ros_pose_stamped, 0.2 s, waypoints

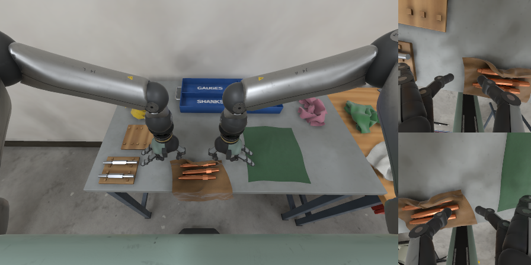R 431 -101 79, -1 -2 -100, -8 -100 2, 45, tips 0 -35 145, 23 101 131, 0 28 147, -23 102 129. L 435 117 77, -1 2 -100, 9 -100 -2, 45, tips 0 34 145, 23 -101 131, 0 -29 146, -23 -99 133. Base. Head 0 54. Camera 129 0 678, 58 0 -81, 0 -100 0
right_pose: {position: {x: 0.4308, y: -0.1010, z: 0.0786}, orientation: {x: 0.999, y: -0.041, z: -0.003, w: 0.011}}
right_gripper: {position: 0.0453}
right_thumb: {thumb_x: 0.0000, thumb_y: -0.0346, thumb_z: 0.1453}
right_index: {index_x: 0.0230, index_y: 0.1006, index_z: 0.1310}
right_middle: {middle_x: 0.0000, middle_y: 0.0284, middle_z: 0.1468}
right_ring: {ring_x: -0.0230, ring_y: 0.1021, ring_z: 0.1293}
left_pose: {position: {x: 0.4349, y: 0.1166, z: 0.0773}, orientation: {x: -0.999, y: -0.044, z: 0.005, w: 0.008}}
left_gripper: {position: 0.0450}
left_thumb: {thumb_x: 0.0000, thumb_y: 0.0341, thumb_z: 0.1447}
left_index: {index_x: 0.0230, index_y: -0.1007, index_z: 0.1310}
left_middle: {middle_x: 0.0000, middle_y: -0.0286, middle_z: 0.1465}
left_ring: {ring_x: -0.0230, ring_y: -0.0986, ring_z: 0.1327}
base: {forward: 0.0000, left: 0.0000, turn_left: 0.000}
head: {pan: -0.001, tilt: 0.949}

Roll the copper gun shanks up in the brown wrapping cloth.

right_pose: {position: {x: 0.4346, y: -0.0968, z: 0.0772}, orientation: {x: 1.000, y: -0.002, z: -0.004, w: 0.012}}
right_gripper: {position: 0.0310}
right_thumb: {thumb_x: 0.0000, thumb_y: -0.0257, thumb_z: 0.1453}
right_index: {index_x: 0.0230, index_y: 0.1034, index_z: 0.1289}
right_middle: {middle_x: 0.0000, middle_y: 0.0225, middle_z: 0.1468}
right_ring: {ring_x: -0.0230, ring_y: 0.1026, ring_z: 0.1295}
left_pose: {position: {x: 0.4359, y: 0.1141, z: 0.0755}, orientation: {x: -1.000, y: -0.001, z: 0.006, w: 0.008}}
left_gripper: {position: 0.0319}
left_thumb: {thumb_x: 0.0000, thumb_y: 0.0266, thumb_z: 0.1447}
left_index: {index_x: 0.0230, index_y: -0.1028, index_z: 0.1295}
left_middle: {middle_x: 0.0000, middle_y: -0.0222, middle_z: 0.1465}
left_ring: {ring_x: -0.0230, ring_y: -0.1027, ring_z: 0.1288}
base: {forward: 0.0001, left: -0.0003, turn_left: 0.000}
head: {pan: -0.003, tilt: 0.949}
